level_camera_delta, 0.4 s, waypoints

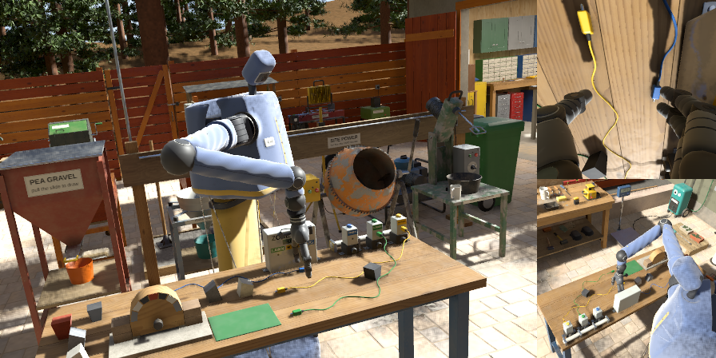R 67 791 1663, 6 100 1, -15 0 99, 111, tips 0 -69 177, 15 65 178, -15 65 178. Base. Camera 852, -2 25 97, 100 9 0

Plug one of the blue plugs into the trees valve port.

R498506502500500500532t500485499i500517500m500517500 B500500500
